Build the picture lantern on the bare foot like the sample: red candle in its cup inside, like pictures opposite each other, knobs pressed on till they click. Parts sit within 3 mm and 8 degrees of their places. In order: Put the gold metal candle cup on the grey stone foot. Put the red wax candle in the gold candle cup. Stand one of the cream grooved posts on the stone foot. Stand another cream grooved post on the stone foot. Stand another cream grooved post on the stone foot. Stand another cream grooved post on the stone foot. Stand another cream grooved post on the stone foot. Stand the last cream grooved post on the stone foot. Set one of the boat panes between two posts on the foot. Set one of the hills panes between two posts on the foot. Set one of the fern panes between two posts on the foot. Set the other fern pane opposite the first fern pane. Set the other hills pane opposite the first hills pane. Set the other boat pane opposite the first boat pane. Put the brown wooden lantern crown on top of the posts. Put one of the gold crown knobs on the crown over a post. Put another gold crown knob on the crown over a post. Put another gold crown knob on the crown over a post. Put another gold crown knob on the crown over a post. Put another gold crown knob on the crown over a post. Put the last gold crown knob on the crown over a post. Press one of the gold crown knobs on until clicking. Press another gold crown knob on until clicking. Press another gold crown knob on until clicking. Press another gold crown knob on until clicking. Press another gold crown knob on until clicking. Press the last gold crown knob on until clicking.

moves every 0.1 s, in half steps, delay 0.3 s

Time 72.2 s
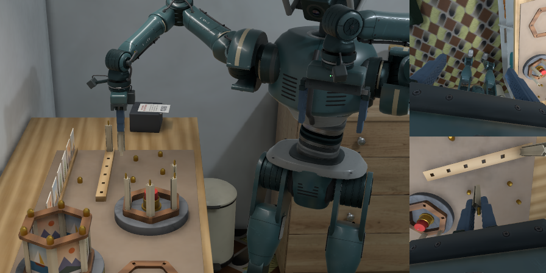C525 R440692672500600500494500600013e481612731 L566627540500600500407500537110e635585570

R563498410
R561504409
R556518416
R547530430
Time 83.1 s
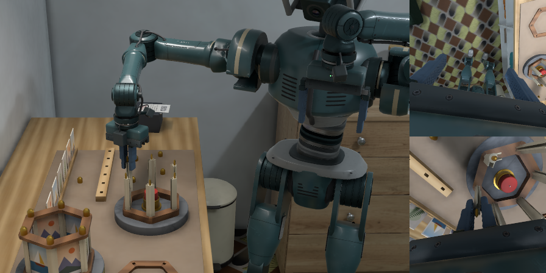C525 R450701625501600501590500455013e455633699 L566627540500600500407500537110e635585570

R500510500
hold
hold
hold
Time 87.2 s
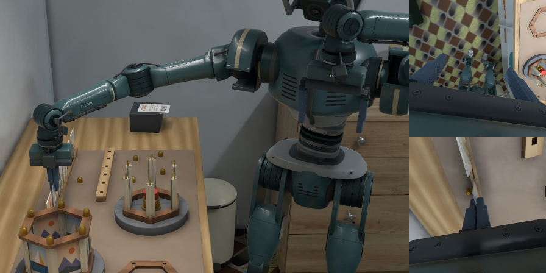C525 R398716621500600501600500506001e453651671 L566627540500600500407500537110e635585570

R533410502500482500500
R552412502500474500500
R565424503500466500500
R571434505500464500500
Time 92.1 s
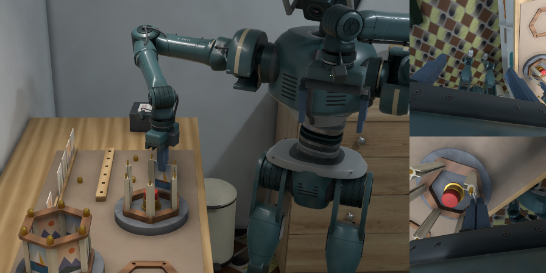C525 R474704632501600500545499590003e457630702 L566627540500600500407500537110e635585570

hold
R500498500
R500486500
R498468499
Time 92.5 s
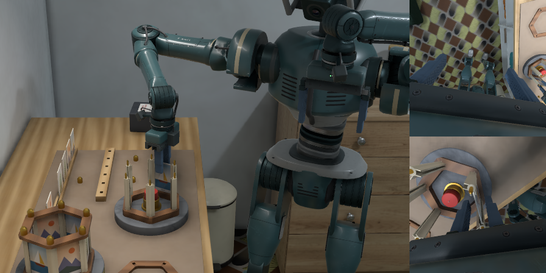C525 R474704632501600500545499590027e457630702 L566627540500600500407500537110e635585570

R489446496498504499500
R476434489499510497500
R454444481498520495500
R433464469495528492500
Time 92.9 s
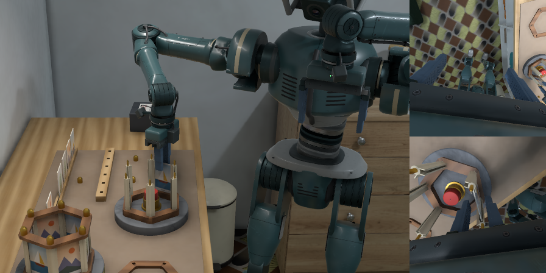C525 R473701632501600500545499589027e457629703 L566627540500600500407500537110e635585570

R421482465495532492500
R419492464494534493500
R418500463494534493500
R418504463492534493500
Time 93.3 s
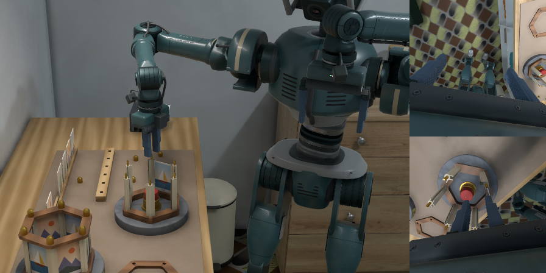C525 R464690627504600498556500583027e457629704 L566627540500600500407500537110e635585570

R419510464491532495500
R418514463491534497500
R418516463491534497500
R416518463491534497500
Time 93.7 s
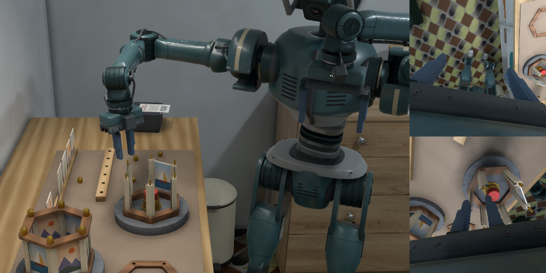C525 R447689620509599492575499566027e455633698 L566627540500600500407500537110e635585570

R416520463491534497500e491526454
R418524463491534497500e493524450
R418528463490532498500e494524447
R418534463491532501500
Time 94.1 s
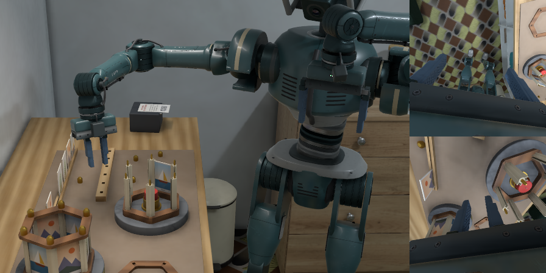C525 R429693612509598483589500546027e453639690 L566627540500600500407500537110e635585570

R417540465491532501500
R424548468491530501500
R447558476493522502500
R471564485497512501500
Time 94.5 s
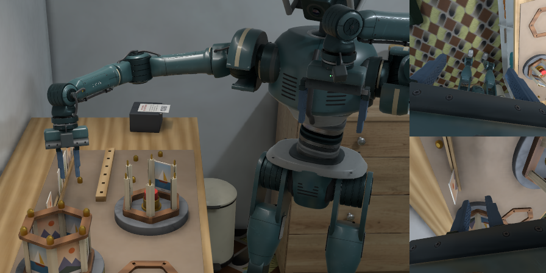C525 R411699604506597475597500523027e452645679 L566627540500600500407500537110e635585570

R487556495499504502500
R496542499
R500522500
hold
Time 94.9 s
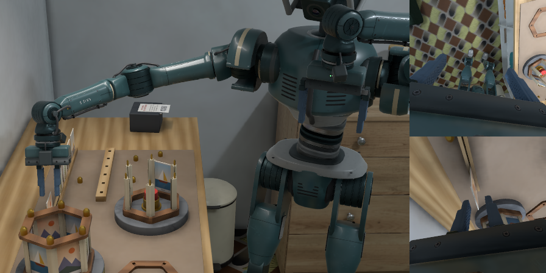C525 R400710599502595470600500507027e453651667 L566627540500600500407500537110e635585570

hold
R500498500500500500472
hold
hold
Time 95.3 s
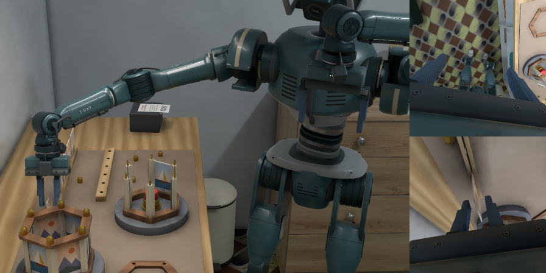C525 R399716599501595470600501506027e454653666 L566627540500600500407500537110e635585570

hold
hold
hold
R500498500
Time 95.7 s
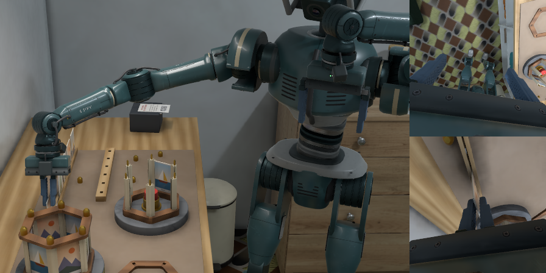C525 R399716599501595470600501506004e454653666 L566627540500600500407500537110e635585570

R500486500
R500470500
R507444498500504500500
R518424496500510500500
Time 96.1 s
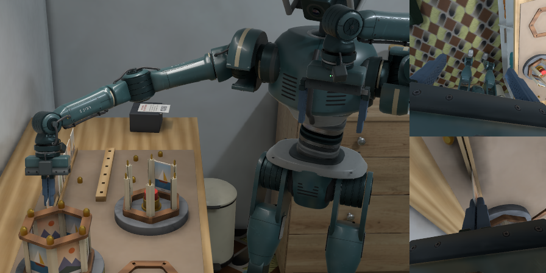C525 R399715599501595470600501506001e454653666 L566627540500600500407500537110e635585570

R536416494500520500500
R552422491500526500500
R563430491500530500500
R566440494501532498500
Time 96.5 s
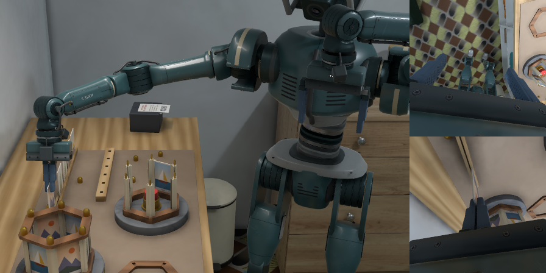C525 R402703598500595470600501501001e452649670 L566627540500600500407500537110e635585570

R568446495501532498500
R572450496498532499500
R575456498498534499500
R578460501501534498500
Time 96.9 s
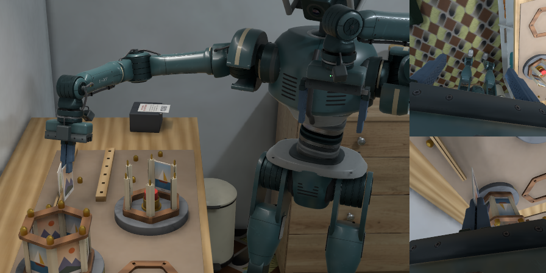C525 R415688597493595471598501479001e452643680 L566627540500600500407500537110e635585570

R580464502501532498500
R580466504501532498500
R585470508501532498500
R586474508500532500500
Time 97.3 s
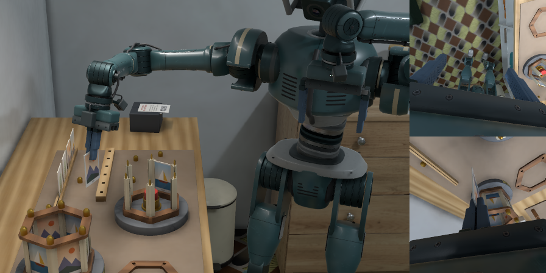C525 R431679597486595473590501456001e452640684 L566627540500600500407500537110e635585570

R588480511500532500500
R588484511501532498500
R589492513501532498500
R588502515501530498500
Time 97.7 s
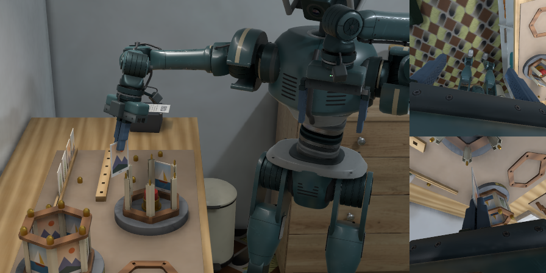C525 R450672598480595477577501437001e452639684 L566627540500600500407500537110e635585570

R576520513501526498500
R558538511501520498500e499508478
R532542505e500506494
R510534502500504500500
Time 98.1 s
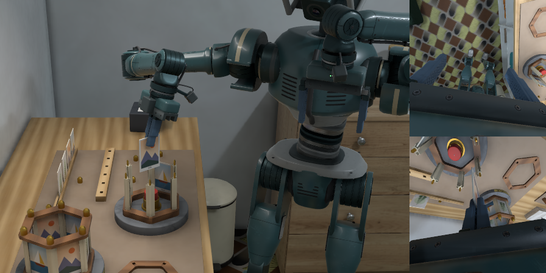C525 R468671601476595482561500421001e451641677 L566627540500600500407500537110e635585570

R502520501
hold
hold
R500500500
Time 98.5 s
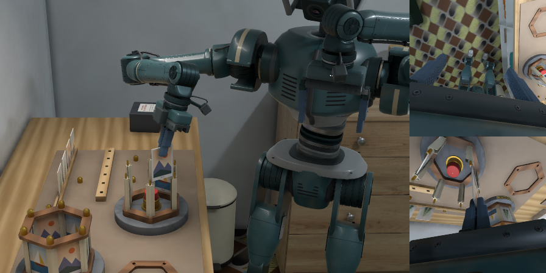C525 R474679603475595484555501417001e451643675 L566627540500600500407500537110e635585570

hold
R500502500
R500504500
R500506500
R500506500
R500508500
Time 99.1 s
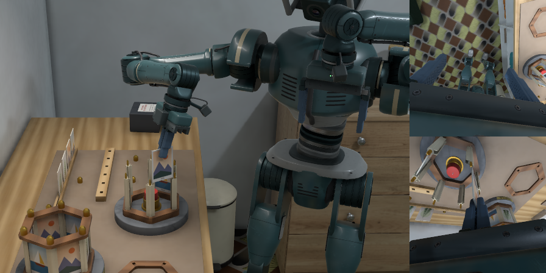C525 R474680603475595484555501417001e451643675 L566627540500600500407500537110e635585570

R500508500
R500508500
R500508500
hold
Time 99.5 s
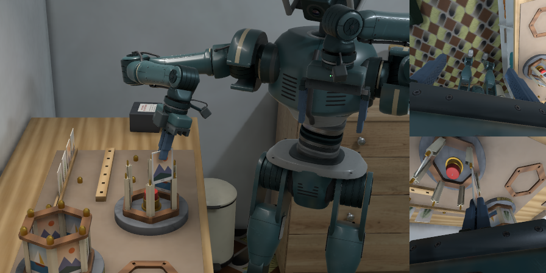C525 R474681603475595484555501417001e451644675 L566627540500600500407500537110e635585570

hold
hold
R500512500
R500526500
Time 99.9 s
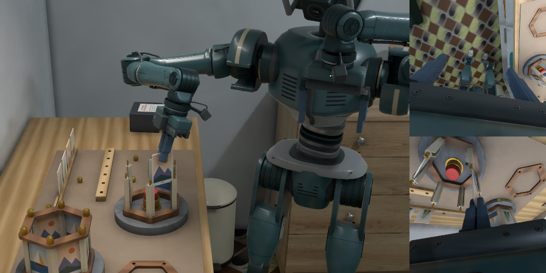C525 R474683603475595484555501417001e452644676 L566627540500600500407500537110e635585570

R500548500
R500564500
R500574500
R500572500
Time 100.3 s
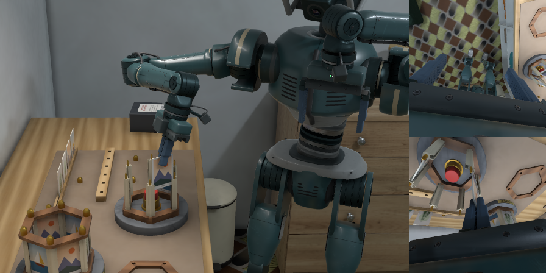C525 R474686603475595484555501417001e452645676 L566627540500600500407500537110e635585570

R502556501
R500534500
R500516500
R500506500
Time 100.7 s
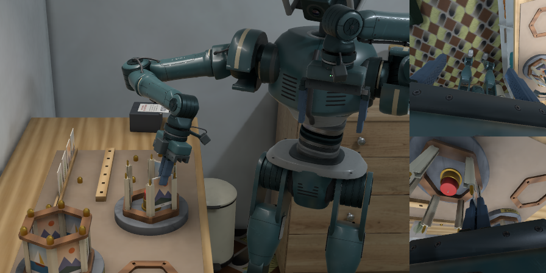C525 R475702603475595484555501417001e452648678 L566627540500600500407500537110e635585570

hold
hold
R500500500500500500527
hold
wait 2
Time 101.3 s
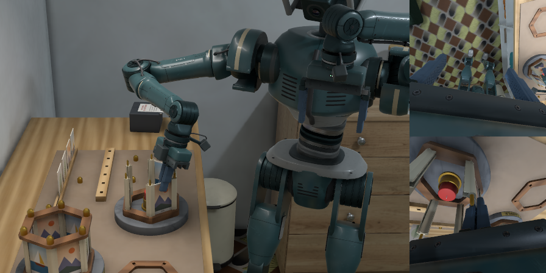C525 R475705603475595484556501417001e453650678 L566627540500600500407500537110e635585570

hold
hold
R500492500
R500480500
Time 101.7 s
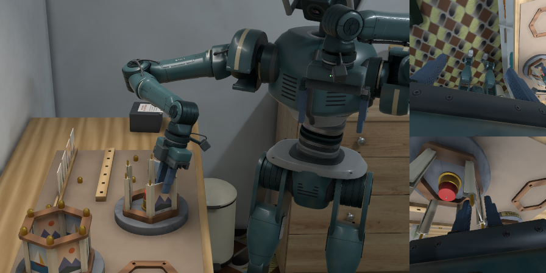C525 R475705603475595484556501417028e453650678 L566627540500600500407500537110e635585570

R497460501500498500500
R490440503501496498500
R474438514501490496500
R450450526504480495500
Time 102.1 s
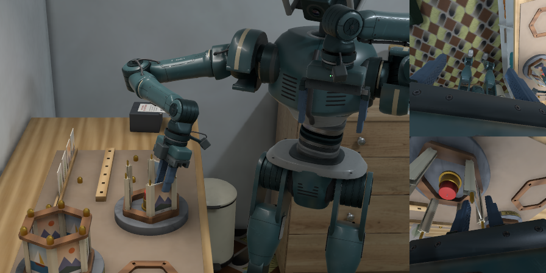C525 R475703603475595484555501417028e453649678 L566627540500600500407500537110e635585570

R432466535505472493500
R422482538505470493500
R422494539507470494500
R422500539507468494500
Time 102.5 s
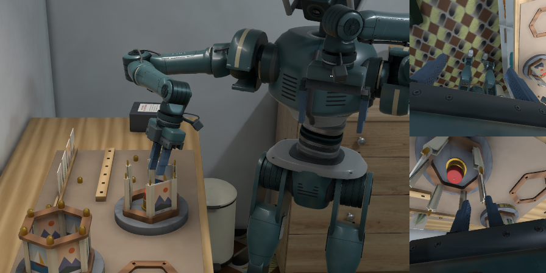C525 R469691606478596483562500422028e452642684 L566627540500600500407500537110e635585570

R422504539507468494500
R419508541508468495500
R422510539508468496500
R422514539508468496500
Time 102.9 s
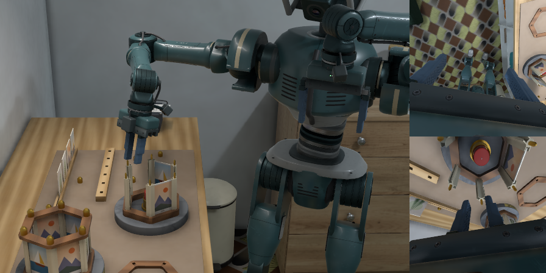C525 R452689614487598483578500437028e455633698 L566627540500600500407500537110e635585570

R421516541510468497500
R421518541510468497500
R421522541509468499500
R421524541509468499500
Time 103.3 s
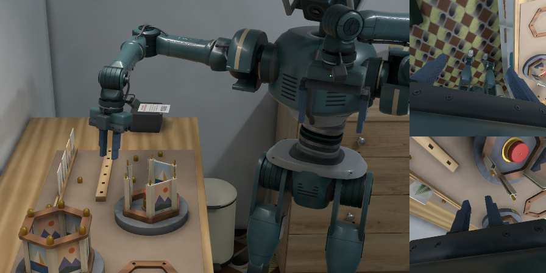C525 R435691622494599486590499457028e457630703 L566627540500600500407500537110e635585570

R424526540509468499500
R422530539509470499500
R424536538509470499500
R427542537508472501500
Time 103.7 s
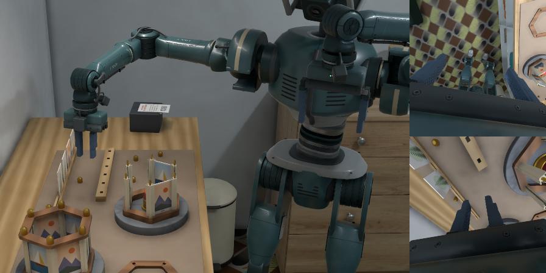C525 R418695631498600492598500478028e456632701 L566627540500600500407500537110e635585570

R442552530508478503500
R467560515506486502500
R487556506
R496546501
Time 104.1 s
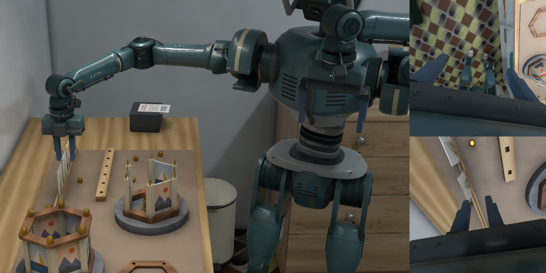C525 R401703640501600498600499500028e454638694 L566627540500600500407500537110e635585570

R500528500
R500512500
R500502500
hold
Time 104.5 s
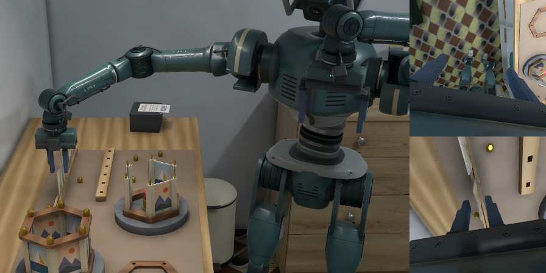C525 R397714642500600501600500506028e453643689 L566627540500600500407500537110e635585570

hold
R500500500500500500472
hold
hold
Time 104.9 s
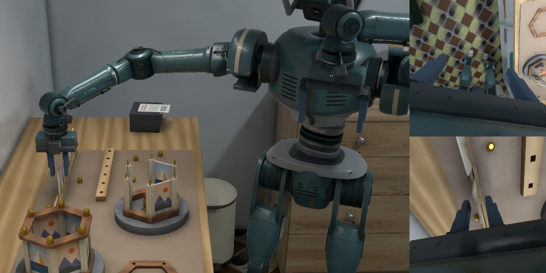C525 R397716642500600501600500506028e453643689 L566627540500600500407500537110e635585570

hold
hold
hold
R500492500
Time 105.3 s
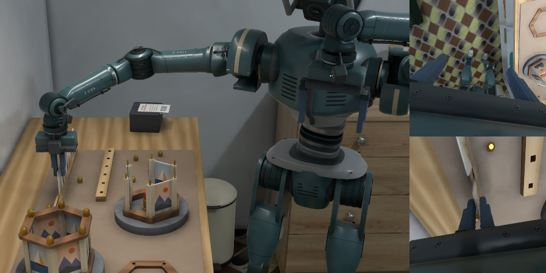C525 R397716642500600501600500506004e453643689 L566627540500600500407500537110e635585570

R500476500
R508450496
R521424490
R539410480
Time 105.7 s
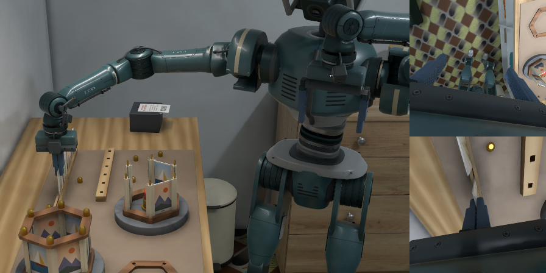C525 R397715642500600501600500506001e453643689 L566627540500600500407500537110e635585570

R557414472
R572424467
R583434464
R590440465
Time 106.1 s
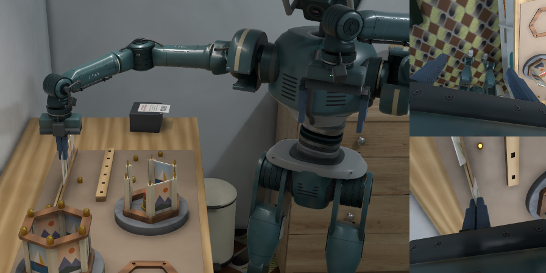C525 R403699639500600500600500506001e454638693 L566627540500600500407500537110e635585570

R593446466
R598452466
R601456469
R602462471
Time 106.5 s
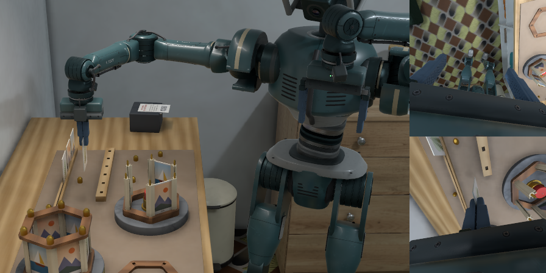C525 R421685631499600500600500506001e455633698 L566627540500600500407500537110e635585570

R604466472
R608472473
R609476476
R610482479e489512466
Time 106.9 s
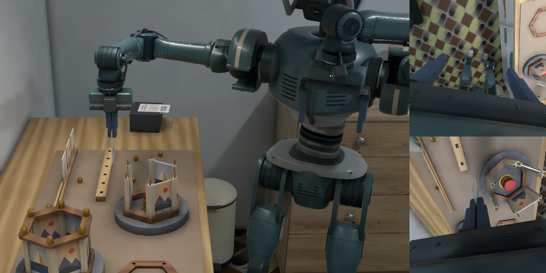C525 R442675625500600500600500506001e455632698 L566627540500600500407500537110e635585570

R612492479e488512457
R605508481e489516455
R588528485e492518457
R561538490
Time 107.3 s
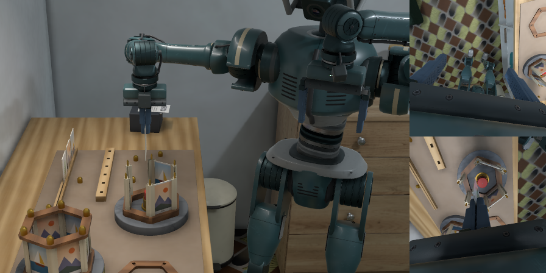C525 R466670620500600500600500506001e453635693 L566627540500600500407500538110e635585570

R529540496
R509532499
hold
hold
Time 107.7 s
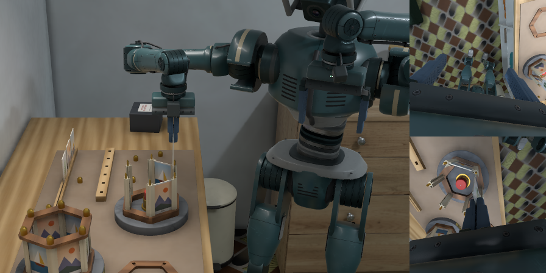C525 R482676618501600500600499506001e452638684 L566627540500600500407500537110e635585570

R498500499
hold
hold
R500502500
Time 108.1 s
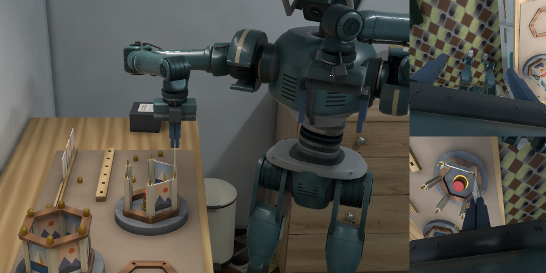C525 R483679618501600500600499506001e452639685 L566627540500600500407500537110e635585570

R501504498
R501508498
R500508500
R500508500
R500508500
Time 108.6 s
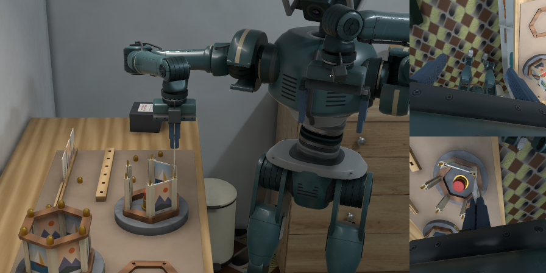C525 R482680618501600500600499506001e452639685 L566627540500600500407500537110e635585570

R500508500
R500506500
hold
hold
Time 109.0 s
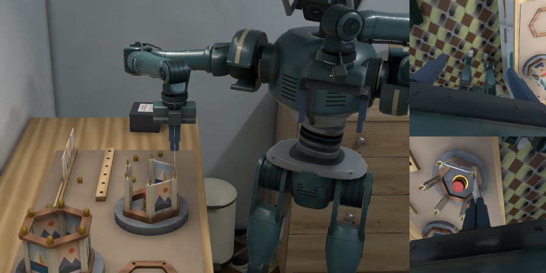C525 R483682618501600500600499506001e452639685 L566627540500600500407500537110e635585570

hold
R500512500
R500526500
R499548502
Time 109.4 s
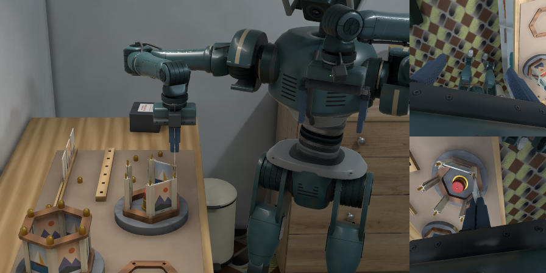C525 R483682618501600500600499506001e452640685 L566627540500600500407500537110e635585570

R500564500
R500574500
R500572500
R500554500
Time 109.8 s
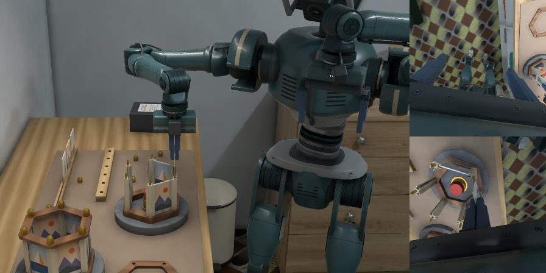C525 R483690618501600500600499506001e452640686 L566627540500600500407500537110e635585570

R500534500
R500518500
hold
hold
